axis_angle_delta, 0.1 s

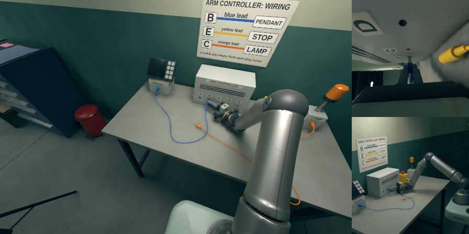R 679 184 60, 55 84 -1, 0 -1 -100, 13. Base. Camera 7 176 630, 64 22 -74, 32 -95 0

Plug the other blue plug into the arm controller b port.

position: 0.9 0.0 0.0; rotation: -0.43 0.15 -0.89 0.1; gripper: 0.0
base: 0.0 0.0 0.0
